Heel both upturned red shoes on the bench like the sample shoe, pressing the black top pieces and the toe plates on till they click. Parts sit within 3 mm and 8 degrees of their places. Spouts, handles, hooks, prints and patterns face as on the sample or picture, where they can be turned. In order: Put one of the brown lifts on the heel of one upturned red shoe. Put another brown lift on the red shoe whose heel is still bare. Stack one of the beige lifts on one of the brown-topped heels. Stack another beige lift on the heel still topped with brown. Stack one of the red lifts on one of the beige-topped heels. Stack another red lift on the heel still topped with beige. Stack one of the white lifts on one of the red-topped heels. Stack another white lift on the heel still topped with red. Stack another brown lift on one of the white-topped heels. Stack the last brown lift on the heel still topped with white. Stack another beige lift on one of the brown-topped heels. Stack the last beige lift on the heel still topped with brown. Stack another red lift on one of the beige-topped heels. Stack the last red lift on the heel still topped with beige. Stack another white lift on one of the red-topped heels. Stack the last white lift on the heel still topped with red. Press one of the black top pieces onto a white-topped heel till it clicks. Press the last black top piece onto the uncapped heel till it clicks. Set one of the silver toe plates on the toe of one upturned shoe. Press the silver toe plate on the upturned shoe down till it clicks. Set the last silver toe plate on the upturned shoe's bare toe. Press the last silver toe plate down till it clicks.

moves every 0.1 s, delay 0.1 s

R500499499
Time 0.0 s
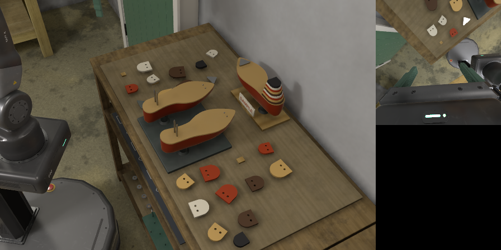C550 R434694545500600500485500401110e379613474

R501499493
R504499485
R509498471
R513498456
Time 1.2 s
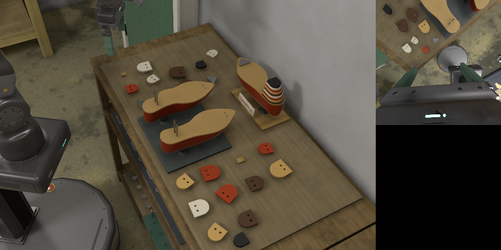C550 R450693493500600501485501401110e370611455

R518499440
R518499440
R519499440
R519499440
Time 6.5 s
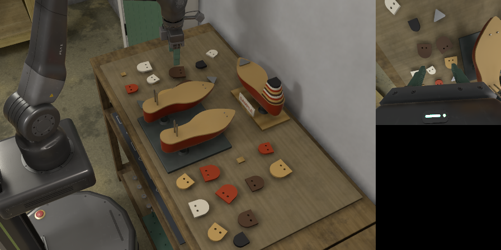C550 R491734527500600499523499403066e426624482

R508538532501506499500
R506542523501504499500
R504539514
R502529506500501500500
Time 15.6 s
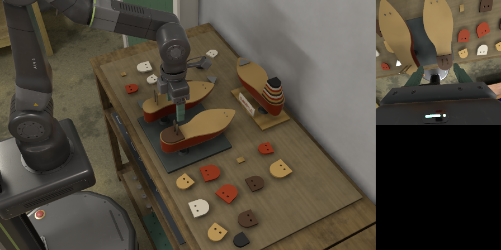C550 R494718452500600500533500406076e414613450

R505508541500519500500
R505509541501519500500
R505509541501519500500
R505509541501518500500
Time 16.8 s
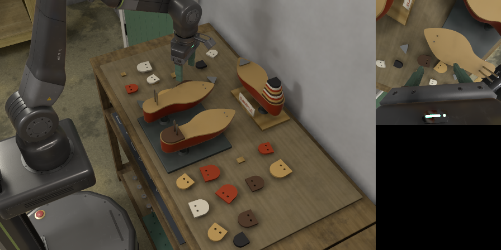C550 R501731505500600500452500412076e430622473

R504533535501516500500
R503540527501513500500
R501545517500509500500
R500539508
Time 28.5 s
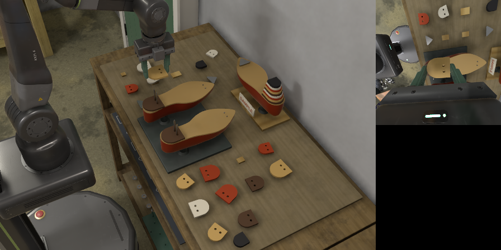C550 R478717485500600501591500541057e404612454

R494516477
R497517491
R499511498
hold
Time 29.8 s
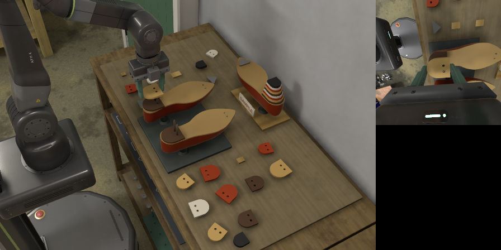C550 R475726474500600500589500545057e404612452

hold
R500500500
R500506500
R500515500
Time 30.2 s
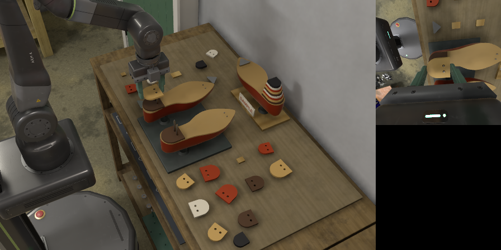C550 R475727474500600500589500545057e404612452

R500520500
R499521500
R499517500
R499511500500499500511
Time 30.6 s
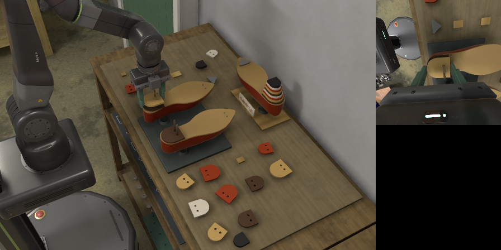C550 R475735474500600500589500545057e409613455

R499505500
hold
hold
hold
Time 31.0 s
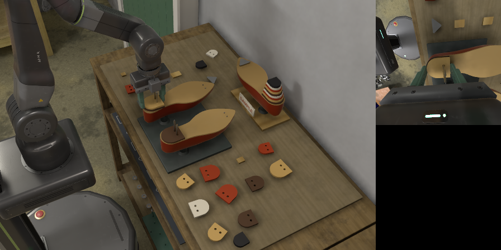C550 R475737474500600500589500546064e411613456

R500500500
hold
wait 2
R500493500
R500483500
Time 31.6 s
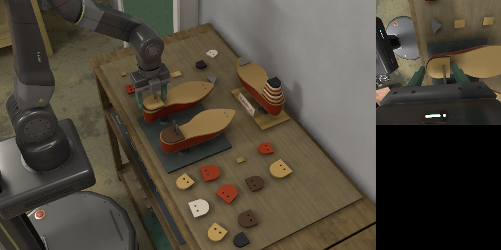C550 R475737474500600500589500546068e411614456

R501469499500501500500
R504458498500502500500
R510461494500505500500
R519474491500508500500
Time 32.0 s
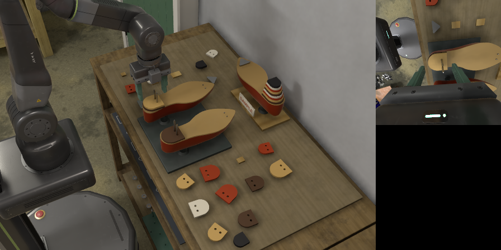C550 R476725474500600500590500545068e404612452

R529490487500512500500
R537502484500515500500
R540508481500517500500
R541510481500517500500
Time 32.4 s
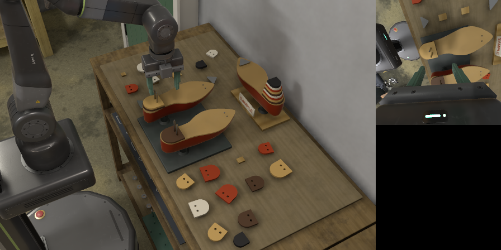C550 R487719469500600500596500529068e410613453

R541511481500517500500
R541512482500517499500
R540511482500516499500
R540511481499516499500
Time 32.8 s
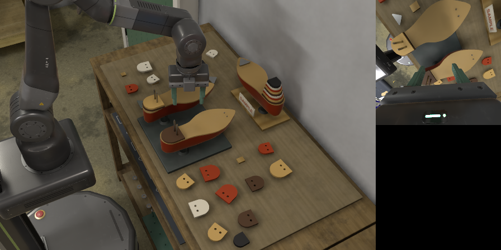C550 R505724461500600501600500503068e426617455

R540511481499517500500
R540511482500517500500
R540511482500517499500
R540511481500517499500
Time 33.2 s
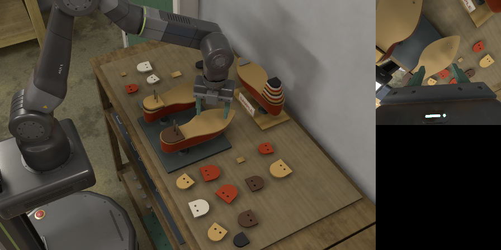C550 R523729453499600500598501479068e443625454

R540511481500517499500
R540511482500516500500
R539511482500516500500
R539513482500517499500
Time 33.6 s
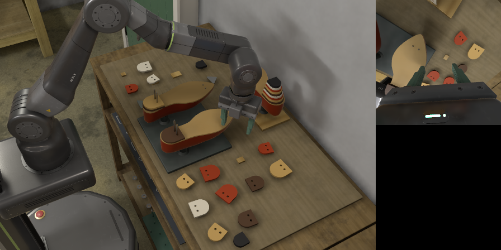C550 R541734445499600500589501455068e458635452

R539514482499517499500
R539515483499516499500
R539517483500516499500
R538520483500516500500
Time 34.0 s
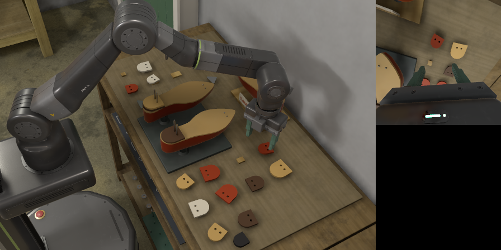C550 R559740437500600500575500434068e473648449

R534525484500515500500
R528531487500512499500
R517528493500507499500
R506521497500503499500
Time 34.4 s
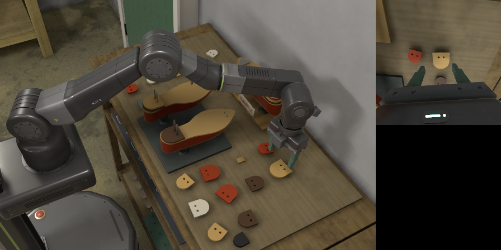C550 R574751430499600500559501419068e486667446

R500511499
R499503500
hold
hold
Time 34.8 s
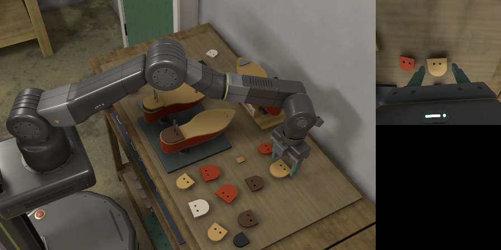C550 R576758429500600500557500418068e488672445

hold
R498502501
R497510502500502500500
R496515502500503500500
R497513501
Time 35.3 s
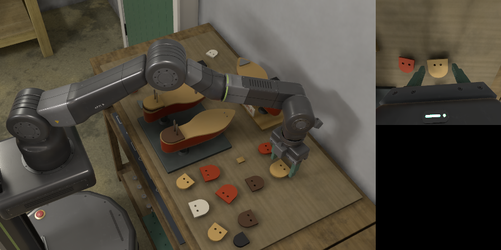C550 R576761430500600500555500417068e489672445

R498507501500500500475
hold
hold
R499499500
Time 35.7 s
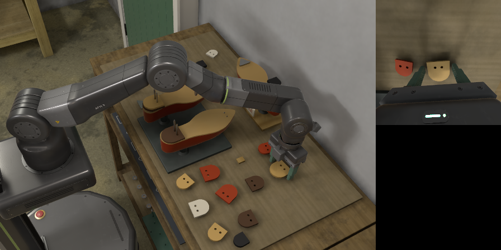C550 R575764430500600500555501417068e489673446

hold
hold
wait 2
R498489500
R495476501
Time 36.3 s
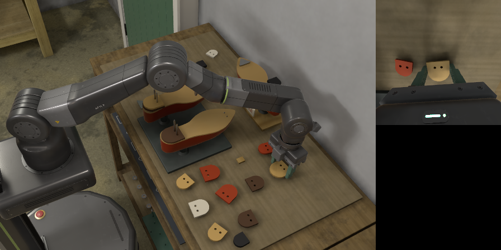C550 R575764430500600500555500417055e489673445

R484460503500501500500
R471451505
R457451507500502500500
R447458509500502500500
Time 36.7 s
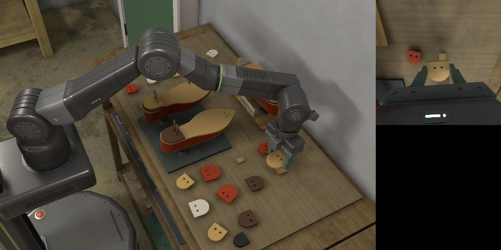C550 R569749431500600500554500416055e482660446

R442465510500502500500
R440468511500502501500
R439471511500502501500
R438472511500502501500
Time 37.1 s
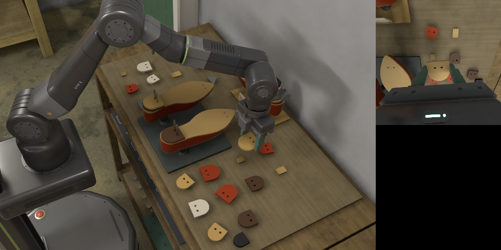C550 R546733435501600501552500414055e461637447

R437473511500503501500
R436475511
R436479511500502500500
R437484511500502500500
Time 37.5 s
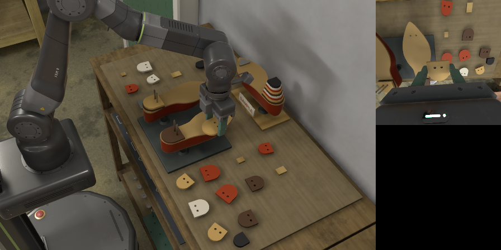C550 R519722439500600500548500413055e437621448

R445494509500502501500
R457504507500502501500
R475512505
R490514502
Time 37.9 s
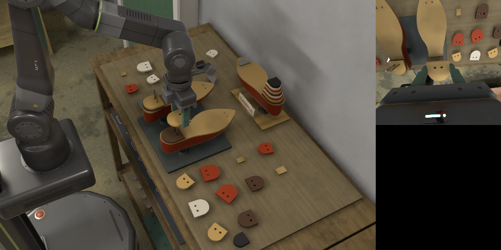C550 R496719443500600500546500411055e416614448

R498510501
hold
hold
hold
